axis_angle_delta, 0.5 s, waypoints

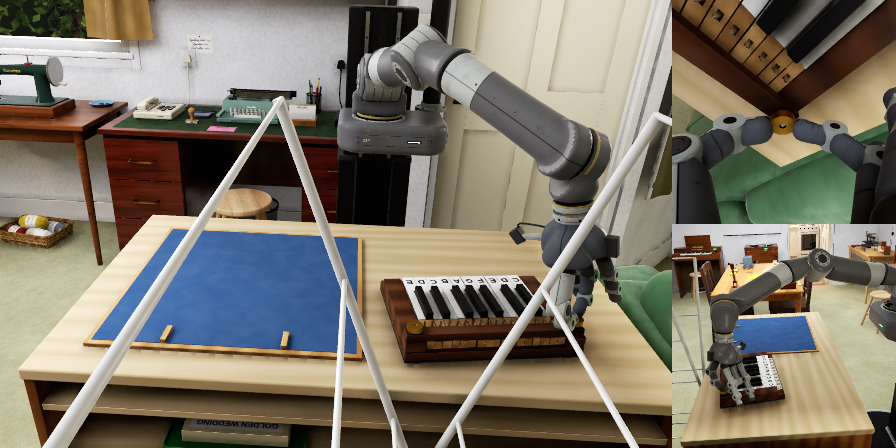R 786 314 68, 10 19 -98, -77 63 5, 17, tips 0 -22 158, 30 102 173, 0 18 160, -30 105 172. Base. Camera 1553 -66 570, -91 -3 -42, -4 100 3

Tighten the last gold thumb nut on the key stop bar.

position: 0.0 0.0 -0.1; rotation: -0.01 0.00 -1.00 47.7; gripper: 0.2; thumb: 0.0 0.9 -0.4; index: 0.0 -0.7 0.3; middle: 0.0 -1.5 -0.8; ring: 0.0 -0.5 0.2
base: 0.0 0.0 0.0
